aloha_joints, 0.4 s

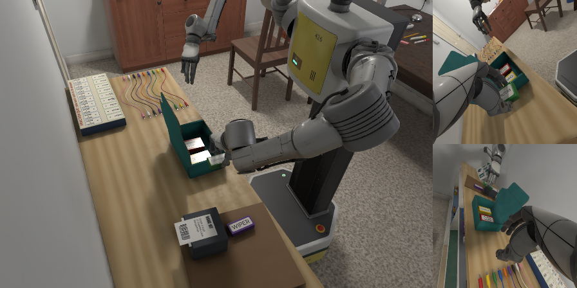R joints 61 102 -106 126 8 14 53, 449 -329 179, 13 22 -97, 49 83 26, 45, tips 14 20 134, 25 81 136, 7 81 135, -11 44 72. L joints 95 65 -128 115 -32 12 95, 491 147 151, 9 1 -100, -2 100 1, 43, tips 15 -30 133, 25 -89 135, 7 -89 135, -11 -47 60. Torso joints 757. Base. Camera 778 806 911, -27 -67 -69, -94 35 3
[1.651, 1.136, -2.239, 2.004, -0.564, 0.210, 1.666, 0.41, 0.015, -0.030, 0.133, 0.025, -0.089, 0.135, 0.007, -0.089, 0.135, -0.011, -0.047, 0.060, 1.070, 1.778, -1.854, 2.206, 0.137, 0.253, 0.926, 0.43, 0.014, 0.020, 0.134, 0.025, 0.081, 0.136, 0.007, 0.081, 0.135, -0.011, 0.044, 0.072, 0.757, 0.000, 0.000, 0.000]

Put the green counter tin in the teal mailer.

[1.740, 0.864, -2.257, 1.965, -0.469, 0.052, 1.808, 0.27, 0.016, -0.047, 0.129, 0.025, -0.079, 0.135, 0.007, -0.081, 0.134, -0.011, -0.047, 0.060, 1.068, 1.779, -1.852, 2.207, 0.141, 0.254, 0.922, 0.44, 0.014, 0.020, 0.134, 0.026, 0.081, 0.136, 0.007, 0.082, 0.135, -0.011, 0.044, 0.071, 0.757, 0.000, 0.000, 0.000]
